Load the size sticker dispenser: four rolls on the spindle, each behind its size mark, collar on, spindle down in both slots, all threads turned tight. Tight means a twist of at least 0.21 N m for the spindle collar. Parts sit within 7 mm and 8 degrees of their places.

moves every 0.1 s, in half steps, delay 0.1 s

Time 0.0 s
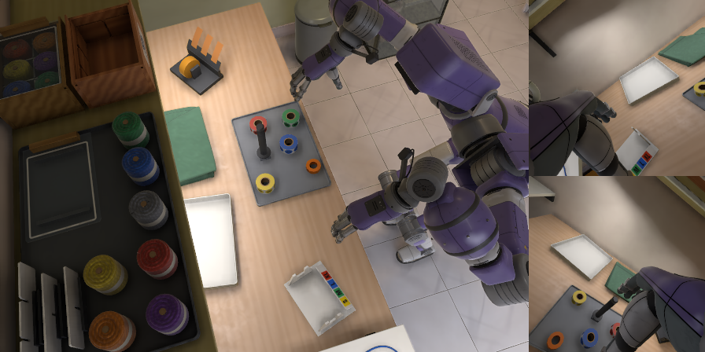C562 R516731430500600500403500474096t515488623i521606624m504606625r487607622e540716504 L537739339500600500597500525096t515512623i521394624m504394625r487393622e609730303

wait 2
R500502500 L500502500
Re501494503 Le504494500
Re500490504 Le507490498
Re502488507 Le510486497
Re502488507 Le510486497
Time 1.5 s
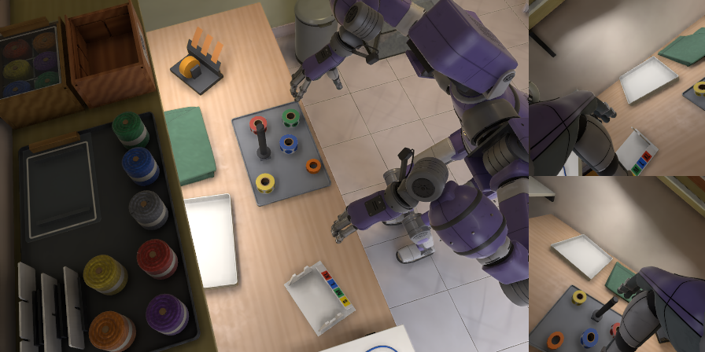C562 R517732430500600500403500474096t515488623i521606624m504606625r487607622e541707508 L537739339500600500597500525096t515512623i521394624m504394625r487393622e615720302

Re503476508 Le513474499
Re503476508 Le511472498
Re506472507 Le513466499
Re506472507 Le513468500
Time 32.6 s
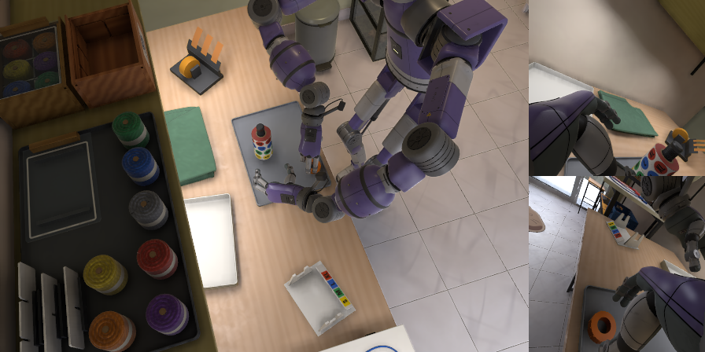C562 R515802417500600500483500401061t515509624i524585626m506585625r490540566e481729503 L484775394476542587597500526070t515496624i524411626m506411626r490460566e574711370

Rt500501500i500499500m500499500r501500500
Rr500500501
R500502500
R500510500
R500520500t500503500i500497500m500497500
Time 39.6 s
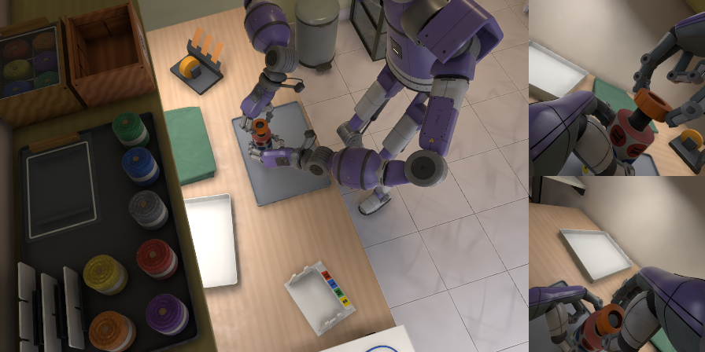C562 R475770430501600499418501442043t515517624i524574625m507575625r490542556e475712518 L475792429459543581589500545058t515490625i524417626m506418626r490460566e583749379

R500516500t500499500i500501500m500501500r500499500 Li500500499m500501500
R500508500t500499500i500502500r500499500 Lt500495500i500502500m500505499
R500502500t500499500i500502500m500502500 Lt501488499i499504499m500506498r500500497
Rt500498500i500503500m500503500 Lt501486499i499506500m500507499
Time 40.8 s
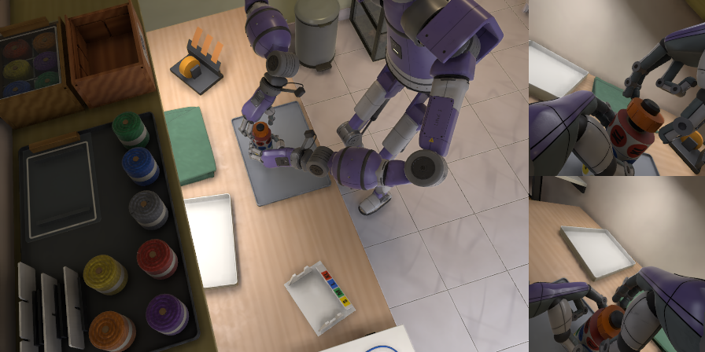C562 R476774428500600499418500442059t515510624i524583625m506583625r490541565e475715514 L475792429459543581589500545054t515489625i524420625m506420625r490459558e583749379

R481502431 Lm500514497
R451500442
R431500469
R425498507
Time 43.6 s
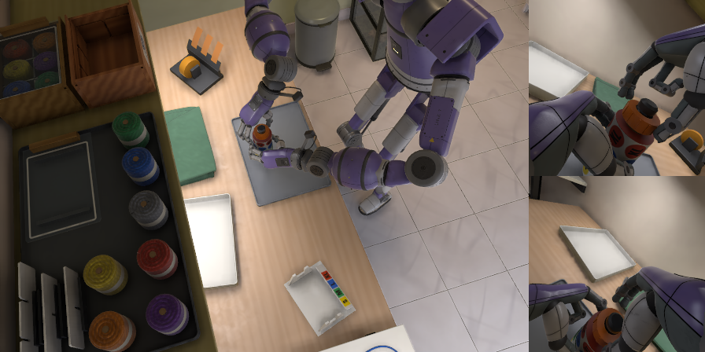C562 R473775425500600500418500442065t512503624i524583625m506583625r490541566e476717511 L475792428459542581589500545053t515489624i524420625m506420626r490458556e583749378

R460500463t504506500
R447500488t501508500
R444500511t498508500
R457500535t496507501
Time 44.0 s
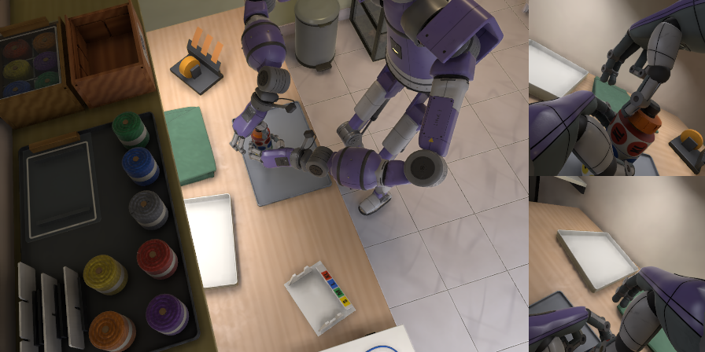C562 R466775419500600500418500443061t521508624i524583625m506583625r490541566e477717509 L475792429459542581589500545053t516488624i524420625m506420626r490458556e583749379

R475502551t493503501
R501504556t493499500
R526504552t493495500
R545504530t496492500e498494523
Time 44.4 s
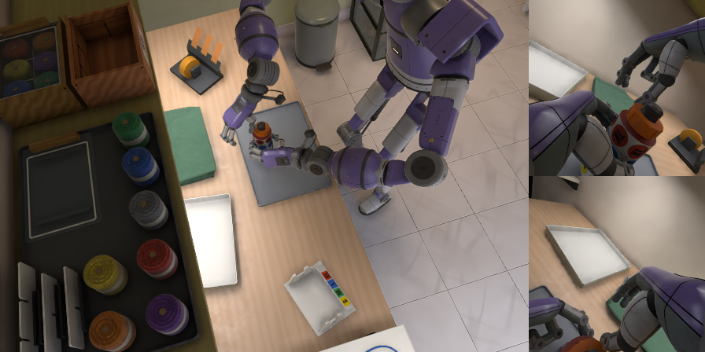C562 R461775427500600499418499443050t515518624i524583625m506583625r490541566e475716517 L475792429459543581589500545053t515489624i524421625m507421625r490458556e583749379

R553502509t499492500
R552502496t502492500
R546504494500496500500t504494500
R525500496500482500500t505496500
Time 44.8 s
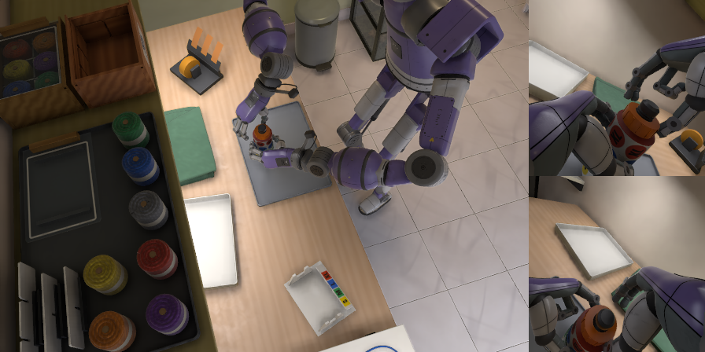C562 R473776430500600499419499442060t511509624i524583625m506583625r490541566e475716518 L475792429459542581589500545053t515489624i524421625m506421625r490458556e583748378

R508500499502466501500t503503500i500497500m500497500
R500500500501444498500t501506500i500495500m500495500
R499500502501428498500i500495500m500495500
R499498502498436499500t500505500i500495500m500495500
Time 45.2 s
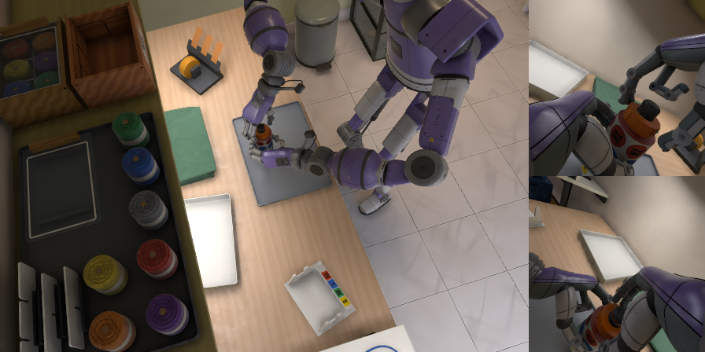C562 R475776430500600500435500424056t515510624i524581625m506581625r490541566e475715522 L475792429459543581589500545053t515489624i524421625m506421625r490458556e583748378

R497498500497452500500t500505500i500495500m500495500
R498500499500474500500i500495500m500495500 L500500500
R498500499500492500500t500504500i500495500m500495500
R500500500t500499500i499500500m500495500
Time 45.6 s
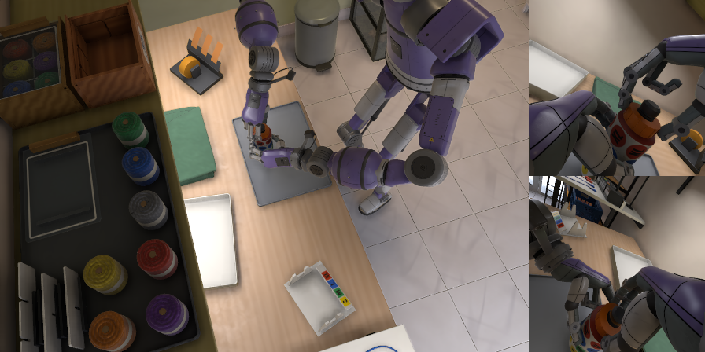C562 R475776430500600500466500406045t515515624i524575626m506574625r490541566e474713527 L475792429459543581589500545053t515489624i524421625m506421625r490458556e583748379

Rt500504500i499498500m500499500
Rt501514498i499493499m500495498r500500498
Rt502524496i499489498m500491497r500500497
R502502501t502525494i499487497m499489496
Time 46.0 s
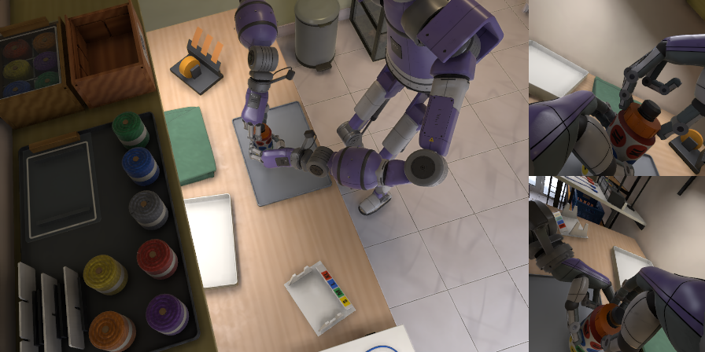C562 R475776430500600499466499406042t515517624i524574626m506572625r490541564e474713527 L475792429459543581589500545053t515489624i524421625m506421625r490458556e583748379

Rt502526494i499485497m499487496r500500497
Rr500500497
hold
Rr500501497
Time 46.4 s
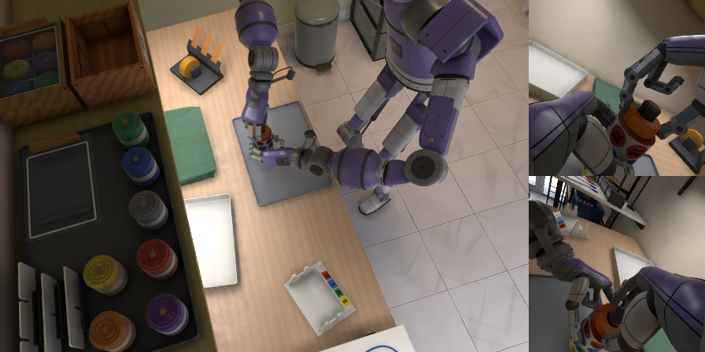C562 R475776430500600499466499406041t515517624i524574626m506572625r490541560e474713527 L475792429459543581589500545053t515489624i524421625m506421625r490458556e583748379

hold
R500504500500512500500t502528493i498484496m500487496r500501497
R502508501500536500500t502529493m500486496
R502512501501552498500r500501498
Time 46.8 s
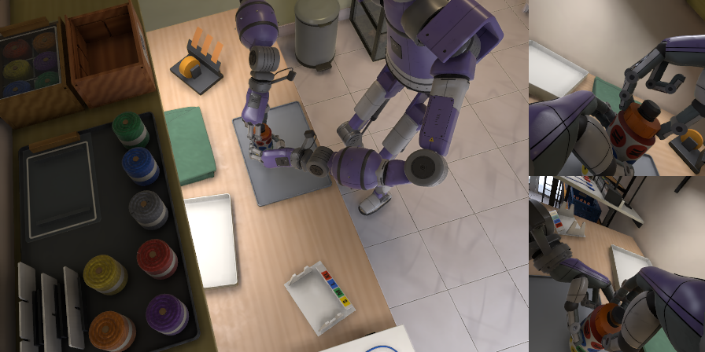C562 R475776430500600499460499408040t514517624i524573625m506572625r490542557e474714527 L475792429459543581589500545053t515489624i524421625m506421625r490458556e583748379

R500512500501556498500
R500514500502554501500
R502514501502550501500t505530492
R502514501500550500500
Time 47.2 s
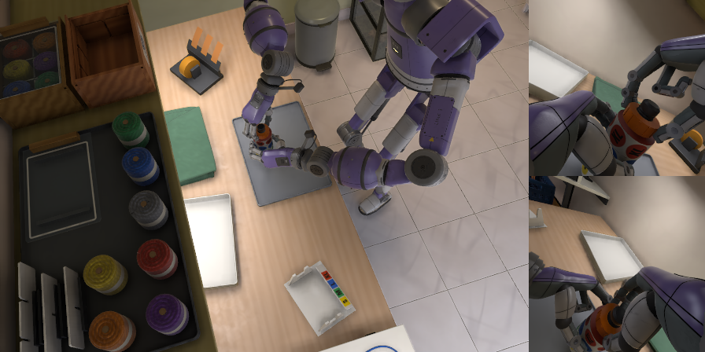C562 R475776430499600499428499430040t513517624i524573625m506572625r490543556e475716522 L475792429459543581589500545053t515489624i524421625m506421625r490458556e583748379

R500514500501552498500
R500516500503548500500
R500514500502540501500
R502514501500536500500
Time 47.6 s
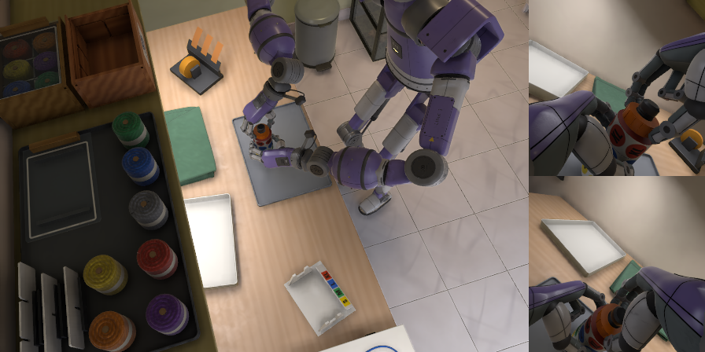C562 R475776430499600500409499459040t511517624i524572625m506572625r490543556e476718514 L475792429459543581589500545053t515489624i524421625m506421625r490458556e583748379

R500514503501536498500t509530493
R500514500501532498500
R500514500502522501500
R502514501502516501500t511530493
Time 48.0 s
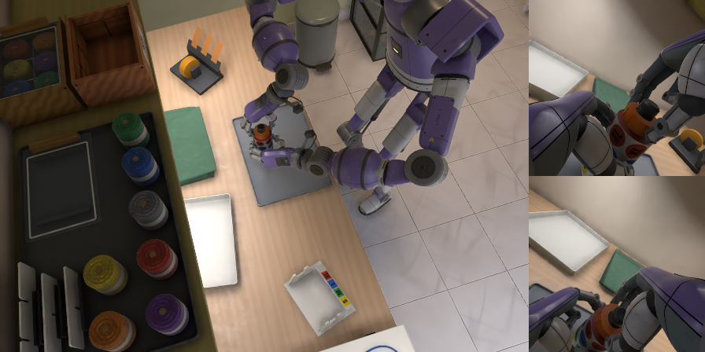C562 R475776430499600499402499480040t510517624i524572625m506572625r490543556e477720508 L475792429459543581589500545053t515489624i524421625m506421625r490458556e583748379

R499514502501514498500
R500514500501514498500
R500514500501514498500t511531492m499486495
R500514500500514500500
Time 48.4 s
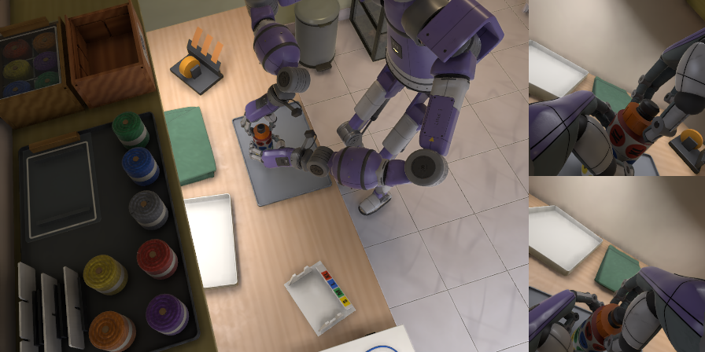C562 R475776430499600500401499489040t511517624i524572625m507572625r490543556e478720505 L475792429459543581589500545053t515489624i524421625m506421625r490458556e583748379

R498500499500496500500t513531492
hold
hold
R500502500t513531492
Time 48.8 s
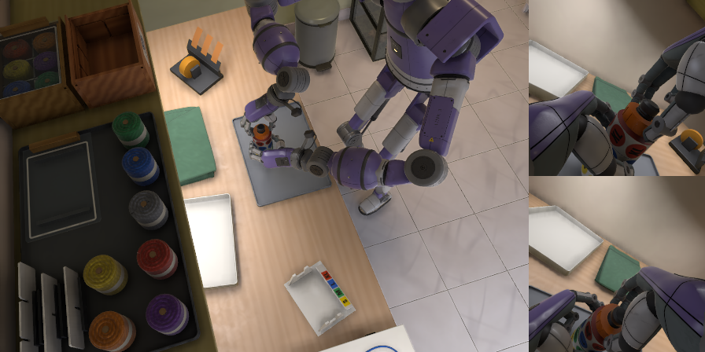C562 R475776430500600500401500487040t512517624i524572625m506572625r490543556e478720505 L475792429459543581589500545053t515489624i524421625m506421625r490458556e583748378

hold
R500502500500494500500t507516498i498492499m500493498 Lt504469494i499513498m499514496r500499499
R500502500500480500500t499500500i500499500m500499500 Lm499515496
R500502500500476500500t499499500i500501500m500501500 Li499514498
R500502500500484500500t499499500i500501500m500502500 Lt503468494
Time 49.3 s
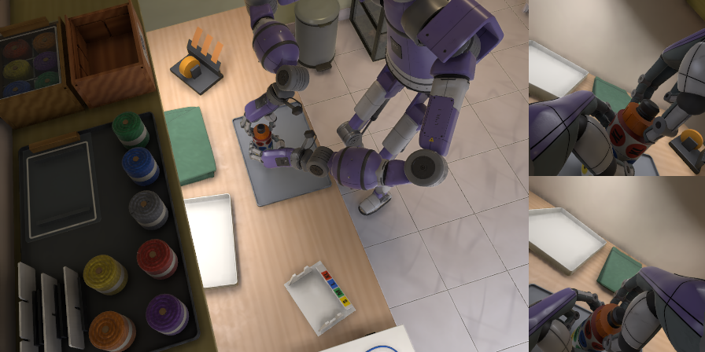C562 R475776430500600500402500478043t513515624i524573625m506572625r490543556e477719508 L475792429459543581589500545053t516489624i523421625m506421625r490457555e583748378

R498494503500492500500t500499500i500502500m500502500
R497482510500494500500t500498500i500503500m500503500
R491470523500490500500t501494500i500509500m500509500r500499504 L500496500
R483460540500486500500t502495500m500509500r500498506 L500484500
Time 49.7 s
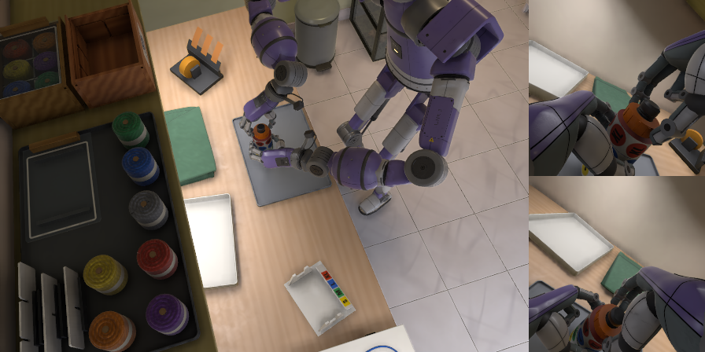C562 R474775431500600500404500472047t512514624i524576625m506575625r490543556e476718510 L475792429459542581589500545053t516489624i523421625m506421625r490457555e583748379

R472462554500478500500t502497500r500498507 L500468500498500499500
R460470565500470500500r500499505 L499454502496500499500
R457482565500468500500t501501500r500500504 L503446492489498494500
R463488557498470499500 L508442479482496491500
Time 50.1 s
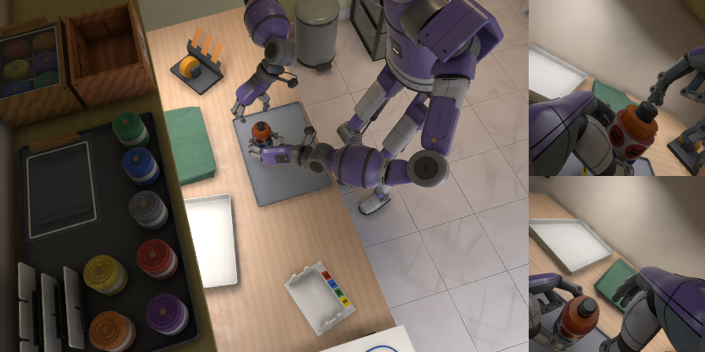C562 R469767441499600500410499457060t514509624i524584625m506584625r490540563e474713526 L475786429459544580589500545053t515489624i523421625m506421625r490457555e584747377

R472492544498478499500 L517442450476496489500
R484494525500488500500 L525452426469496487500
R491498513500494500500 L530456405466496485500
L532460402466496485500
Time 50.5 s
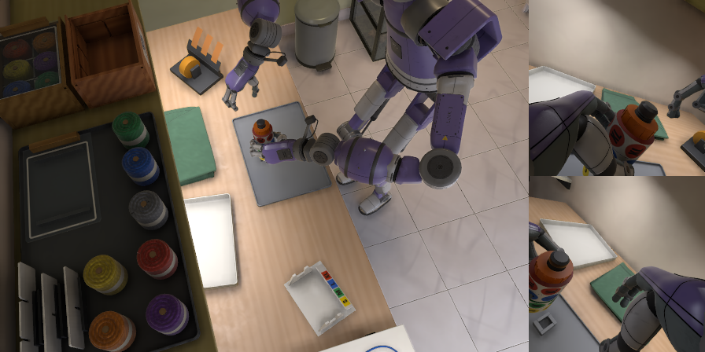C562 R462765451499600499418499443059t515510624i524584625m506584625r490541566e476712541 L478776419461560569588501548053t515489624i523421625m506421625r490457555e589738372

L531460404468496486500e528432479
Ri499500500 L530460403466496485500e526442485
L530462403466494485500e526452489
L530468403466494485500e523460492
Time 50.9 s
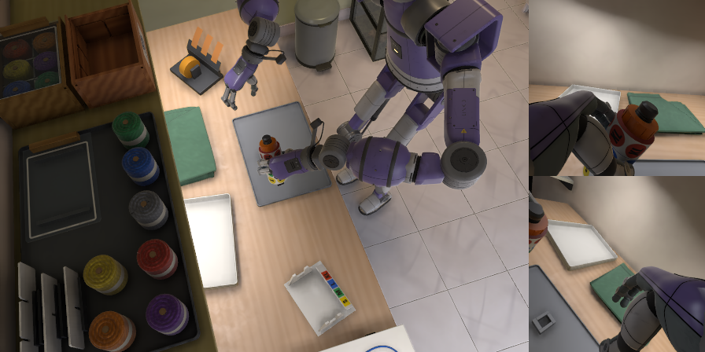C562 R462765451500600499419499442059t515510624i524584625m506584625r490541566e476712542 L486767394468581548586504551053t515489624i523421625m506421625r490457555e597721367

L531474404465494484500e521468495
R500498500 L531480404465494484500t502469494e517474497
L531488401465494484500e514480498
L530498403466496485500e511486498
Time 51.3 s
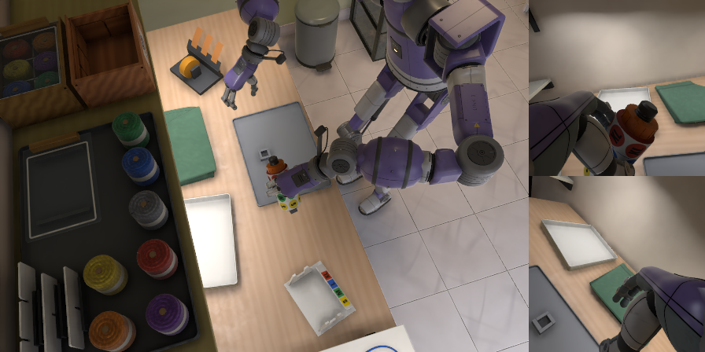C562 R462765451499600499419499442059t515510624i523584625m506584625r490541566e476712542 L493763373476594524584508553053t516489624i523421625m506421625r490457555e601716366

L531502401465496487500e513490499
L532510399463494486500e507494500
L530518403466494485500
L530522403466494485500
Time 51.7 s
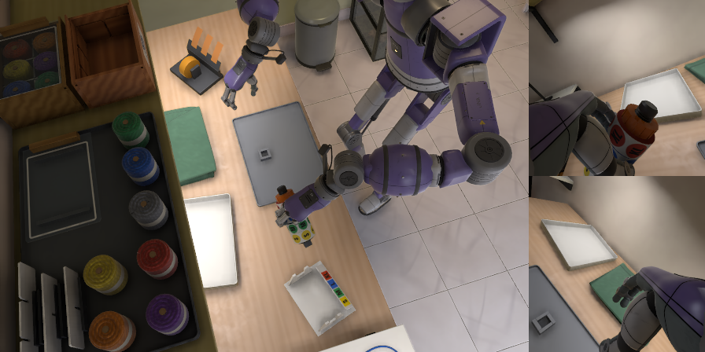C562 R462765451499600499419499442059t515510624i523584625m506584625r490541566e476711542 L500765350486599499584512553053t515489624i523421625m506421625r490457555e603714366

L530526403465494484500
L529528407466494485500
L527530413466496485500
L522532429466496485500
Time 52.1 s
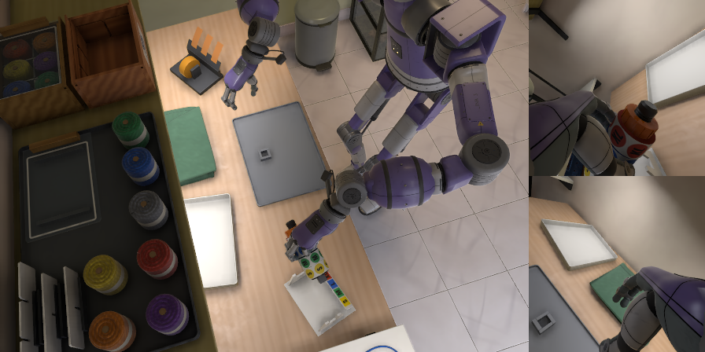C562 R462765451500600499419499442059t515510624i523584625m506584625r490541566e476711542 L506770331496597478583516553053t516489624i523421625m506421625r490457555e602716366

L516538445469496487500t500469493e480512500
L514550451474496491500
L512554459480496493500
L509544474485498494500
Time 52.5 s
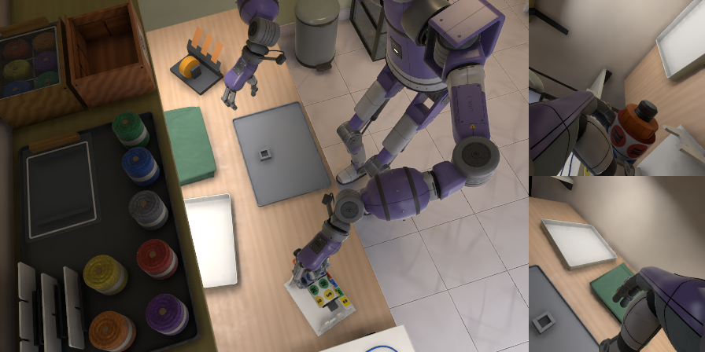C562 R462765451500600499419499442059t515510624i523584625m506584625r490541566e476712542 L511780316507589456583520552053t515489624i524421625m506421625r490457555e598721366

L504526488490500497500
L501510498494500498500
hold
L499498502
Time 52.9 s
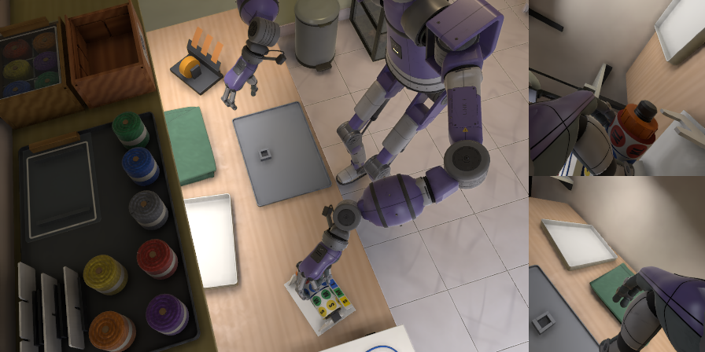C562 R462765451500600499419499442059t515510624i523584625m506584625r490541566e476712542 L512785313509586450583521551053t515489624i524421625m506421625r490457555e596723367

hold
hold
hold
hold
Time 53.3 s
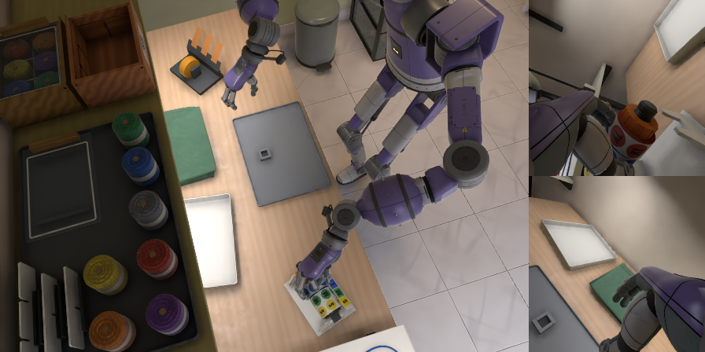C562 R462765451500600499419499442059t515510624i523584625m506584625r490541566e476712542 L511785313509586450583521551053t515489624i524421625m506421625r490457555e596723367

hold
hold
L499510502
L497522500
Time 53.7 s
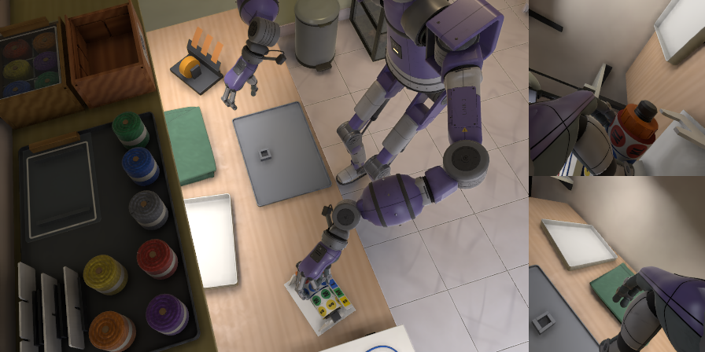C562 R462765451500600499419499442059t515510624i523584625m506584625r490541566e476712542 L511785313509586450583521551053t515489624i524421625m506421625r490457555e596723367

L497530500
L497530500
L499530502
L499524502
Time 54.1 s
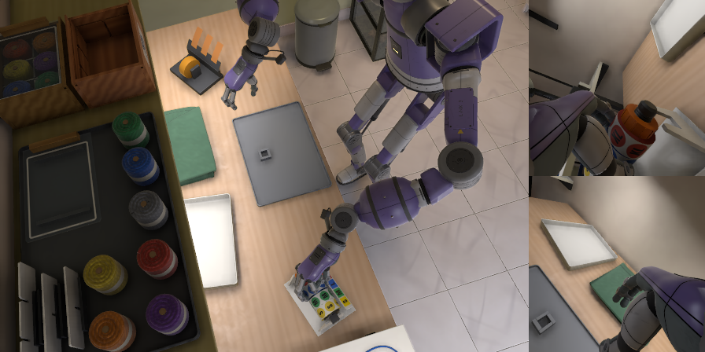C562 R462765451500600499419499442059t515510624i523584625m506584625r490541566e476712542 L511792313509586450583521551053t515489624i524421625m506421625r490457555e594726368

L502524501
L502524501
L500524503
L499520502
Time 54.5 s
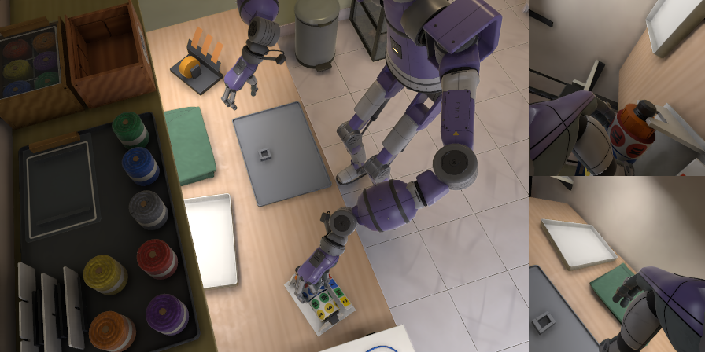C562 R462765451500600499419499442059t515510624i523584625m506584625r490541566e476712542 L511798313509586450583521551053t515489624i524421625m506421625r490457555e593729368

L499516502t500469494m500515496e489502502
L500508500
L500502500
hold
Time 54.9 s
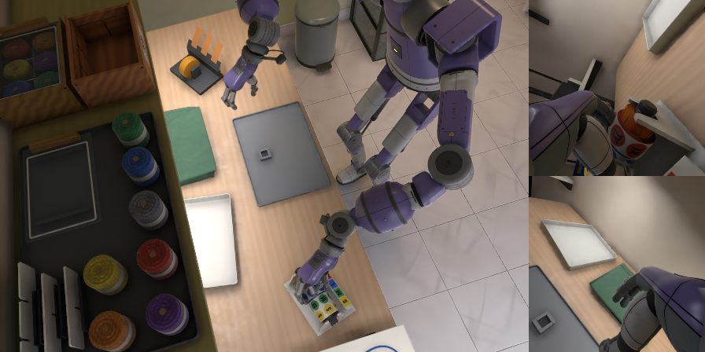C562 R462765451500600499419499442059t515510624i523584625m506584625r490541566e476712542 L511801313509586450583521551053t515489624i524421625m506421625r490457555e591730369

hold
hold
L500498500t500484498i500507499m500508498
Lt500499500i500501500m500501500
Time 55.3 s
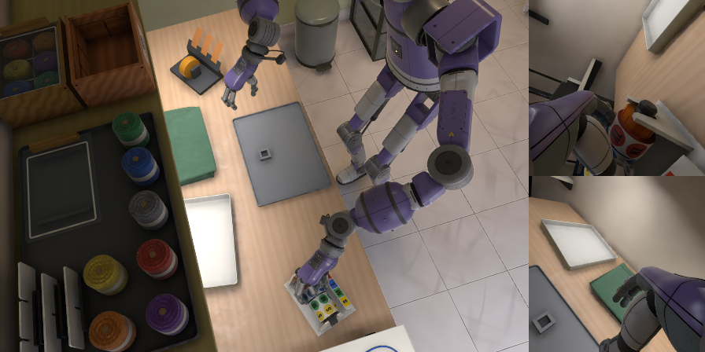C562 R462765451500600499419499442059t515510624i523584625m506584625r490541566e476712542 L511802313509586450583521551053t515489624i524421625m506421625r490457555e591730369

Lt500501500i500499500m500499500
Lt500501500i500498500m500498500
Lt500501500i500498500m500498500
Lt500502500i500497500m500497500
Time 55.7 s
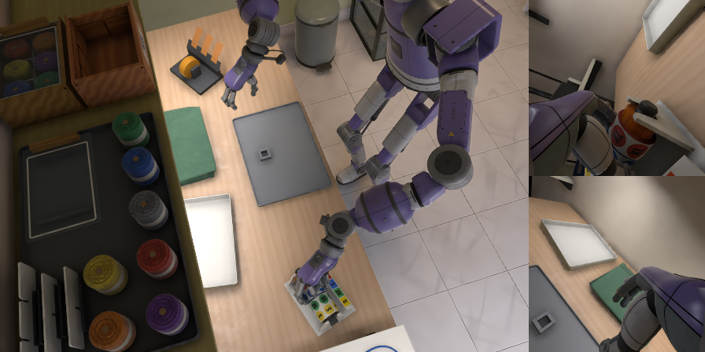C562 R462765451500600499419499442059t515510624i523584625m506584625r490541566e476712542 L511801313509586450583521551058t515492624i524419625m506419626r490457555e591730369

Lt500506500i500492500m500493500r500502504
Lt500506500i500492500m500492500r500503506
Lt500503500r500503507
Lr500501506
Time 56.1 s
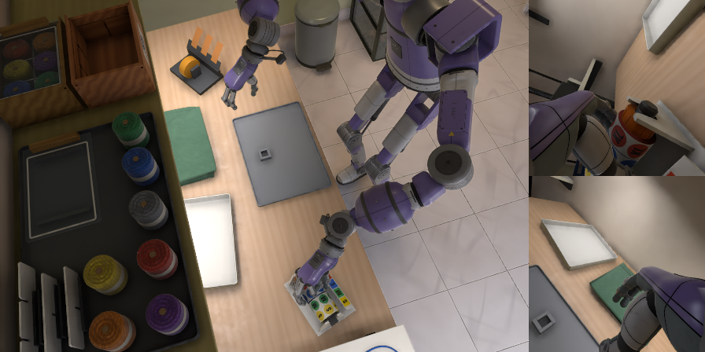C562 R462765451500600499419499442059t515510624i523584625m506584625r490541566e476712542 L511801313509586450583521551071t515497624i524411625m507411626r490460560e591730369

Lr500500504
Lr500499503
hold
Lr500500501
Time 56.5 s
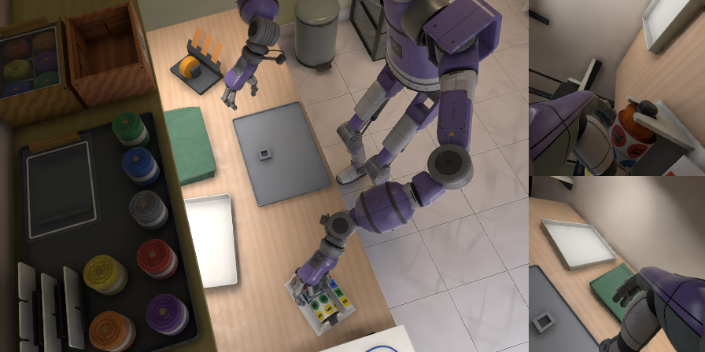C562 R462765451500600499419499442059t515510624i523584625m506584625r490541566e476712542 L511801313509586450583521551072t515497624i524410625m507410626r490460566e591730369

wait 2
L500492500
L500480500
L500462500
L500444500
